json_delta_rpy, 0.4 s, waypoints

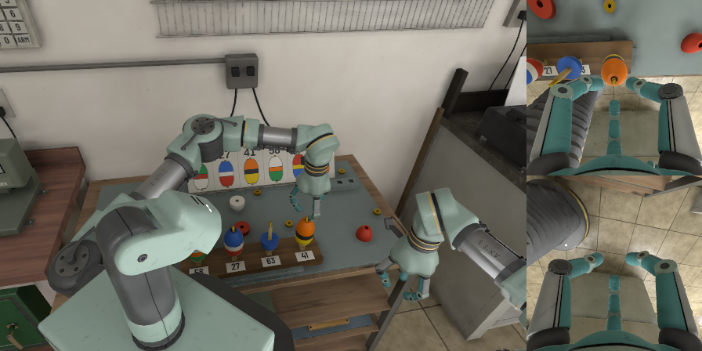R 453 -275 230, 0 0 -100, 41 -91 0, 37, tips 0 -27 146, 23 14 146, -23 13 146. L 561 10 216, 0 0 -100, 95 -30 0, 37, tips 0 28 145, 23 -13 145, -22 -13 145. Base. Camera -85 -223 890, 66 40 -63, 54 -84 3

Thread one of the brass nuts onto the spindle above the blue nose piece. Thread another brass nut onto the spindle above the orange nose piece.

{"right": {"position": {"x": 0.1, "y": 0.0, "z": -0.1}, "grip": 0.27, "thumb": {"thumb_x": 0.0, "thumb_y": -0.2, "thumb_z": 0.1}, "index": {"index_x": 0.0, "index_y": -0.1, "index_z": 0.0}, "middle": {"middle_x": -0.4, "middle_y": 0.3, "middle_z": 0.0}}, "left": {"position": {"x": -0.4, "y": -0.1, "z": 12.6}, "rotation": {"roll": 0.1, "pitch": 0.1, "yaw": 7.4}, "grip": 0.17, "thumb": {"thumb_x": 0.0, "thumb_y": -2.8, "thumb_z": 0.3}, "index": {"index_x": -2.0, "index_y": 1.3, "index_z": 0.5}, "middle": {"middle_x": 2.5, "middle_y": 0.8, "middle_z": 0.5}}, "base": {"forward": 0.0, "left": 0.2, "turn_left": 0.0}}
